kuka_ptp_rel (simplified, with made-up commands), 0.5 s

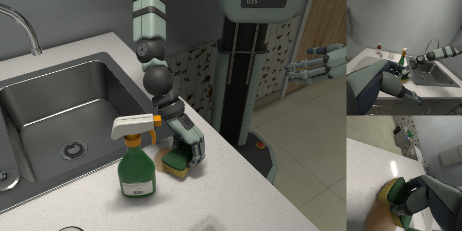R joints 116 28 15 78 -11 -19 -82, 622 -241 198, 20 -11 -97, 51 86 0, 41, tips 14 8 105, 18 62 105, 4 61 105, -10 58 103. L joints 100 28 88 64 36 -54 -36, 552 -4 436, -62 -65 -44, -74 67 4, 80, tips 13 7 104, 18 -86 105, 4 -86 105, -10 -87 102. Torso joints 780. Camera 1139 -255 788, -75 -3 -66, -4 100 0

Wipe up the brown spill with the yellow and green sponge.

R: PTP_REL {A1 3.75, A2 3.36, A3 -3.77, A4 9.99, A5 -1.23, A6 5.50, A7 -3.58}
R: GRIP(21.7)
R: SET_thumb({thumb_x 0.8, thumb_y 8.2, thumb_z -1.7})
R: SET_index({index_x 0.0, index_y -3.3, index_z -0.9})
R: SET_middle({middle_x -0.1, middle_y -1.5, middle_z 0.0})
L: PTP_REL {A1 0.01, A2 0.03, A3 0.04, A4 0.10, A5 0.02, A6 0.08, A7 0.03}
L: GRIP(79.9)
